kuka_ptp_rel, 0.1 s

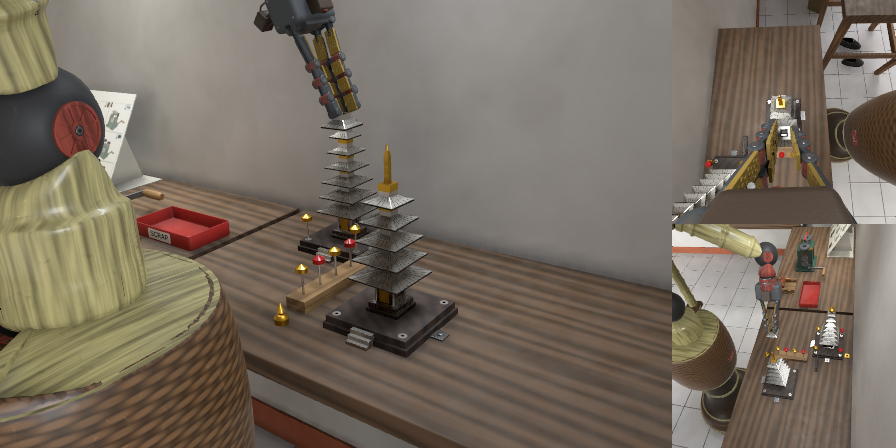R joints -11 -13 39 97 -26 63 114, 484 -21 354, 2 -40 -92, -100 -2 -1, 19. Torso joints 253. Base. Camera -257 -604 514, 73 59 -35, 61 -79 -5

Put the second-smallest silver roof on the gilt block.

PTP_REL {A1 2.30, A2 -0.06, A3 -0.23, A4 -0.10, A5 -0.19, A6 -0.51, A7 -2.00}
GRIP(0.0)
